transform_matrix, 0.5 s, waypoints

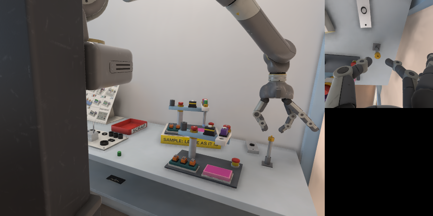R 502 -545 163, -1 -7 -100, -16 -98 7, 36, tips 0 -31 176, 30 125 157, 0 28 178, -30 125 157. Base. Camera -338 -290 385, 95 22 -21, 23 -97 4
matrix: 0.988 -0.157 -0.010 0.502 -0.157 -0.985 -0.073 -0.545 0.002 0.074 -0.997 0.163; gripper: 0.036; thumb: 0.000 -0.031 0.176; index: 0.030 0.125 0.157; middle: 0.000 0.028 0.178; ring: -0.030 0.125 0.157
base: 0.000 0.000 0.000

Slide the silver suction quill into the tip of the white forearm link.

matrix: 0.989 -0.148 -0.010 0.502 -0.148 -0.986 -0.073 -0.545 0.001 0.073 -0.997 0.127; gripper: 0.019; thumb: 0.000 -0.022 0.174; index: 0.030 0.120 0.162; middle: 0.000 0.014 0.174; ring: -0.030 0.120 0.162
